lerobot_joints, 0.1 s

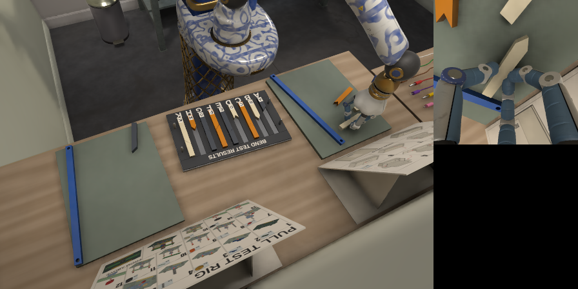R joints -18 48 4 76 -3 58 14, 579 197 33, -3 -1 -100, 99 16 -3, 9, tips 0 -18 145, 5 8 141, -6 8 142. Torso joints 557. Base. Camera 839 -447 751, -44 23 -87, 43 90 3
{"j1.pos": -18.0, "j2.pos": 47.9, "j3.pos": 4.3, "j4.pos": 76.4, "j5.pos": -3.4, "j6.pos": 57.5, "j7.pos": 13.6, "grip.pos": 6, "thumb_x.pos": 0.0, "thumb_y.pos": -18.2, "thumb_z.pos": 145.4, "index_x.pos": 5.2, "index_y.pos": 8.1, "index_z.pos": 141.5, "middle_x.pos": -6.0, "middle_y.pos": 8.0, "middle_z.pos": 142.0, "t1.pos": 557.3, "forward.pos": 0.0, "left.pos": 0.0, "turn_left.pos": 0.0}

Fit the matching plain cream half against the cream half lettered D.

{"j1.pos": -17.9, "j2.pos": 46.1, "j3.pos": 4.4, "j4.pos": 75.9, "j5.pos": -3.3, "j6.pos": 59.8, "j7.pos": 13.4, "grip.pos": 0, "thumb_x.pos": 0.0, "thumb_y.pos": 3.5, "thumb_z.pos": 133.5, "index_x.pos": -10.2, "index_y.pos": -6.0, "index_z.pos": 128.4, "middle_x.pos": 10.3, "middle_y.pos": -6.1, "middle_z.pos": 127.8, "t1.pos": 557.3, "forward.pos": 0.0, "left.pos": 0.1, "turn_left.pos": 0.0}
